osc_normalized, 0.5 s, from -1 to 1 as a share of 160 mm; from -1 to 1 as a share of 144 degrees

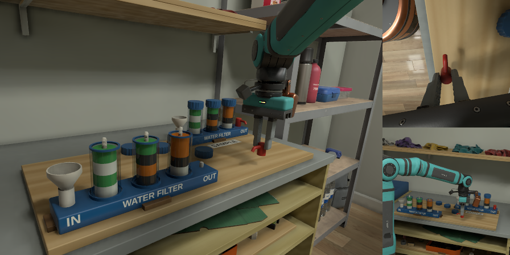R 457 -370 80, 0 -1 -100, 100 6 0, 20. Camera 144 185 267, 70 -67 -25, -68 -73 5

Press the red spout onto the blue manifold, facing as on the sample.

[0.057, 0.249, 0.070, -0.001, 0.002, 0.142, 0.81]
